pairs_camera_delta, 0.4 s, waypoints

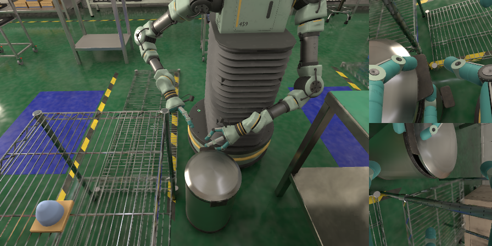R -6 21 988, 36 92 -14, -56 9 -82, 141, tips 0 -78 147, 67 39 147, -68 40 147. L 120 101 1006, -82 44 36, -19 -81 55, 43, tips 0 29 147, 25 -15 147, -26 -15 147. Camera 1161, -2 -73 -69

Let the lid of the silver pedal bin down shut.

R: grip=+1 thumb thumb_x=+0 thumb_y=+0 thumb_z=+0 index index_x=+0 index_y=+0 index_z=+0 middle middle_x=+0 middle_y=+0 middle_z=+0 | L: position x=+9 y=+17 z=+24 rotation rx=-5.6 ry=+5.5 rz=-1.4 grip=-1 thumb thumb_x=+0 thumb_y=+0 thumb_z=+0 index index_x=+0 index_y=+0 index_z=+0 middle middle_x=+2 middle_y=+1 middle_z=+0
